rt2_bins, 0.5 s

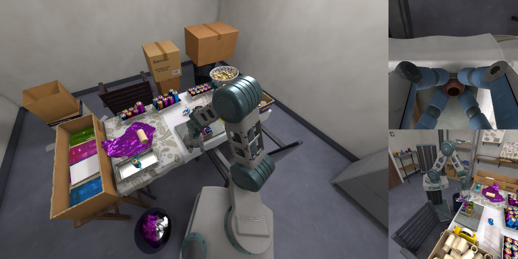R 388 324 36, 9 11 -99, -6 99 10, 25, tips 0 -21 157, 21 0 157, 0 23 157, -22 0 157. Base. Head 19 54. Camera 9 186 766, 56 19 -81, 32 -95 0

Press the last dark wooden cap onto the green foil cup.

0 128 128 134 128 128 128 239 128 128 128 128 128 128 128 128 128 128 128 128 128 128 128 128 128
